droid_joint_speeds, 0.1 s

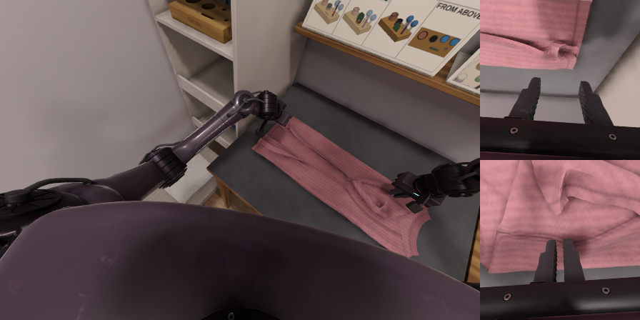R joints 37 87 -60 97 -58 -12 -52, 408 -511 54, 16 -10 -98, 52 85 0, 8. L joints 38 8 -42 78 -39 -54 -127, 632 -61 116, 55 -34 -77, 53 85 0, 46. Torso joints 768. Base. Head 11 62. Camera 119 10 660, 46 9 -88, 20 -98 0

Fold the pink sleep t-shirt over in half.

[-0.16, 0.04, -0.10, 0.11, 0.20, 0.02, 0.07, 0.92, -0.01, 0.01, 0.00, 0.02, 0.00, -0.01, 0.01, 0.58, 0.000, 0.000, 0.000, 0.00, 0.00, 0.00]
